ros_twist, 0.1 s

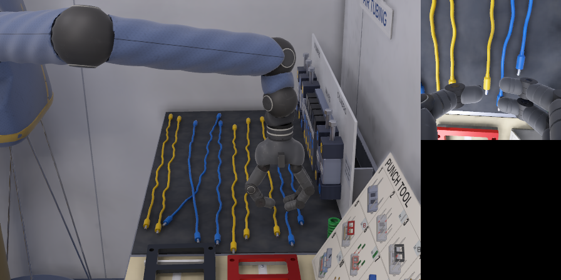R 860 -462 64, 1 -4 -100, 100 2 0, 20, tips 0 -22 158, 15 20 160, -15 21 160. Base. Camera 774 -1792 821, -5 91 -40, 100 4 -3

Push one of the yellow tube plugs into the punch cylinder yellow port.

twist: {linear: {x: -0.004, y: 0.008, z: -0.084}, angular: {x: 0.00, y: 0.00, z: 0.00}}
gripper: {position: 0.020}
thumb: {thumb_x: 0.000, thumb_y: 0.000, thumb_z: 0.000}
index: {index_x: 0.000, index_y: 0.000, index_z: 0.000}
middle: {middle_x: 0.000, middle_y: 0.000, middle_z: 0.000}
cmd_vel: {linear: {x: 0.000, y: 0.000}, angular: {z: 0.00}}
